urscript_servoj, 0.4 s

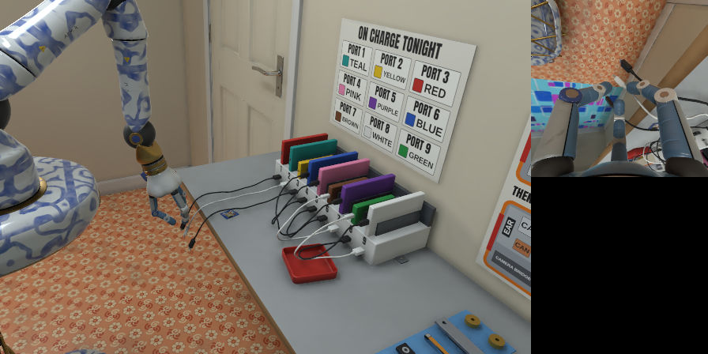R joints -25 51 0 130 50 -19 -13, 418 94 760, 28 -15 -95, 93 -18 31, 25, tips 0 -21 146, 18 10 146, -18 10 147. Torso joints 578. Base. Camera 198 -784 1367, 42 77 -47, 89 -46 4
servoj([-0.4350, 0.8883, -0.0060, 2.2696, 0.8641, -0.3330, -0.2288])
rq_move(210)
set_thumb([0.000, -0.021, 0.146])
set_index([0.018, 0.010, 0.146])
set_middle([-0.018, 0.010, 0.147])
set_torso([0.578])
set_base([0.000, 0.000, 0.0000])

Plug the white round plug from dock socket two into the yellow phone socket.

servoj([-0.4947, 0.9664, -0.0301, 2.2225, 0.9231, -0.3811, -0.2162])
rq_move(211)
